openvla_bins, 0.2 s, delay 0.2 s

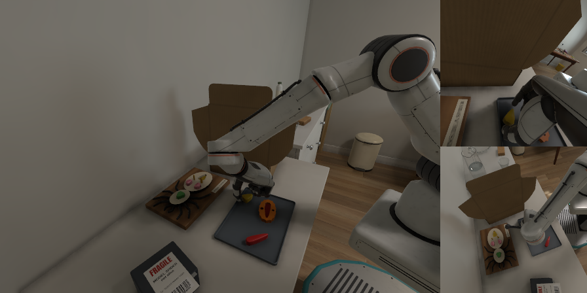R 108 182 767, -4 81 59, 89 -23 39, 34, tips 21 28 176, 22 105 178, 9 61 105, -14 57 94, -30 55 84. Camera 549, -3 -89 -46

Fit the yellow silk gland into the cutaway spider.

127 129 127 128 128 128 52 127 131 128 128 126 128 128 128 128 128 128 128 128 128 128
